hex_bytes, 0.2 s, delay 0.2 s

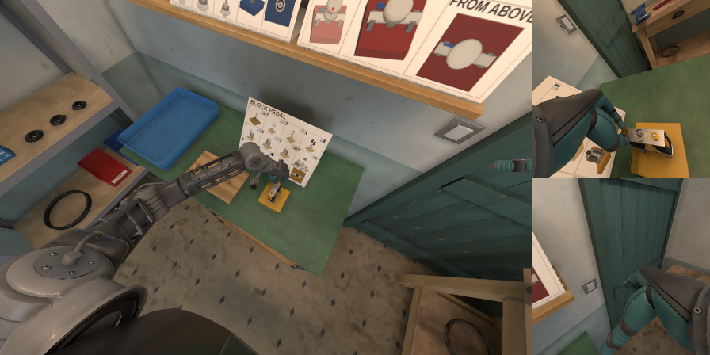R 415 233 134, 0 82 57, 100 0 -1, 96, tips 15 -12 123, 21 106 124, 4 106 125, -13 107 122. L 53 703 325, -1 100 0, -100 -1 -9, 4, tips 15 -34 124, 16 -60 125, 7 -45 63, -10 -43 56. Base. Head 31 64. Camera 845, 0 90 44, 100 0 0

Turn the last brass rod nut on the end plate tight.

8008008008008008000008008008008008008008008008008008008007FF8057FC7FE8097F1F77800800800800800800800800800800800800800800800800800
